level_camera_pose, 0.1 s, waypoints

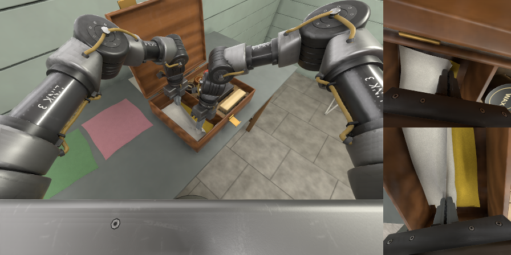R 35 537 355, -19 97 -18, 68 26 69, 2. L -70 553 511, 0 100 0, 70 0 71, 2. Base. Head 0 57. Camera 586, 0 84 54, 100 0 0
R509634339481597482568526569002 L482638378500600500570500571002 B500500500 E500500

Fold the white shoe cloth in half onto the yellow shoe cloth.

R509635339482597482568525569002 L482638378499600500570501571002
